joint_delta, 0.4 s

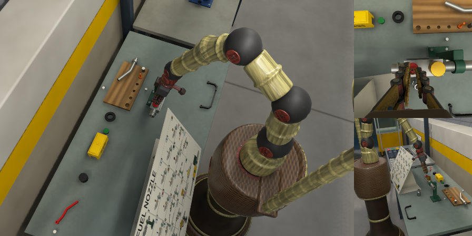R joints 27 10 47 95 18 16 -40, 525 -229 246, 23 -2 -97, -8 -100 1, 12. Torso joints 424. Base. Camera 374 526 1556, 2 -46 -89, -97 -23 9

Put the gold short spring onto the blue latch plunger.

R502503507492517502483498 B500500500
